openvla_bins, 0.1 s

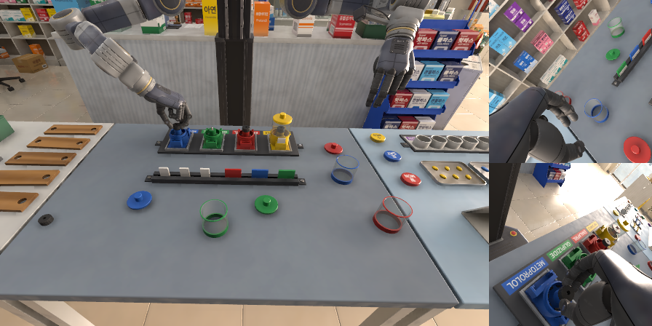R -216 -122 715, -2 76 64, 95 -19 25, 16, tips 15 32 123, 24 64 125, 6 64 124, -10 42 56, -22 42 51. L 331 -167 588, -2 77 64, 36 -59 72, 29, tips 15 -25 125, 23 -69 126, 6 -69 125, -10 -40 66, -21 -39 60. Base. Camera 445, 2 -77 -64

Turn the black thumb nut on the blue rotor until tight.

128 128 128 127 158 154 5 128 128 128 128 128 128 128 128 128 128 128 128 128 128 128 128 128 128 128 128 128 78 128 128 128 128 128 128 128 128 128 128 128 128 128 128 128 128 128 128
